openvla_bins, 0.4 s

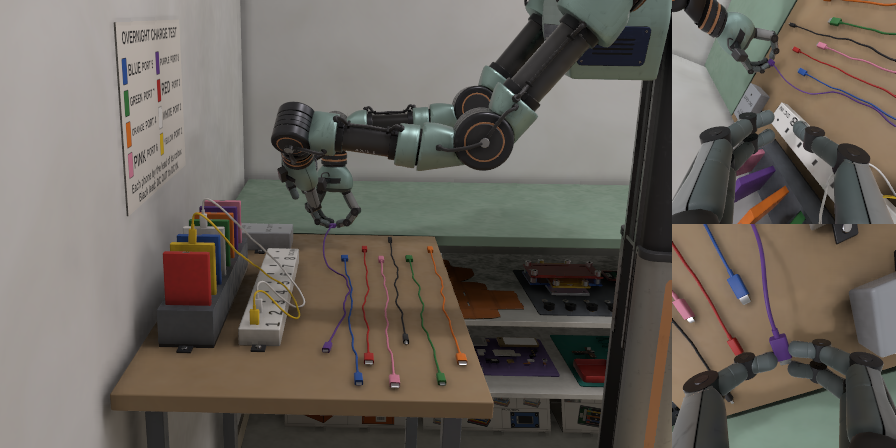R -5 7 1755, -1 97 24, -94 -9 34, 9, tips 0 -15 129, 12 12 130, -12 11 130. L -63 -52 1481, 4 47 88, 50 76 -43, 20, tips 0 19 145, 12 -19 147, -12 -17 146. Base. Camera 1398, 1 -96 -27

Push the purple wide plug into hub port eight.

118 115 80 81 140 131 0 128 129 127 128 127 127 128 127 127 119 126 144 128 128 128 40 128 128 128 128 128 128 128 128 128 128 128 128
